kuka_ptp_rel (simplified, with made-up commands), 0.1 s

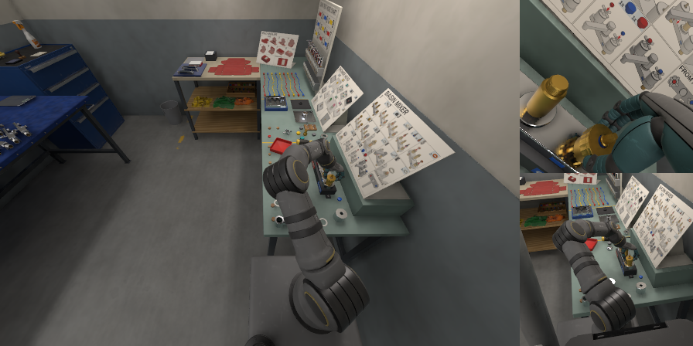R joints -32 57 -58 90 12 49 79, 514 -172 889, 0 0 -100, -8 -100 0, 32, tips 13 17 104, 20 61 105, 5 62 105. Torso joints 548. Base. Head 0 50. Camera 18 158 1516, 64 0 -77, 0 -100 0

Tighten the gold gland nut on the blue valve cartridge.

PTP_REL {A1 -0.04, A2 -0.16, A3 -0.03, A4 0.29, A5 0.02, A6 -0.16, A7 0.03}
GRIP(17.0)
SET_index({index_x 0.3, index_y 0.2, index_z 0.9})
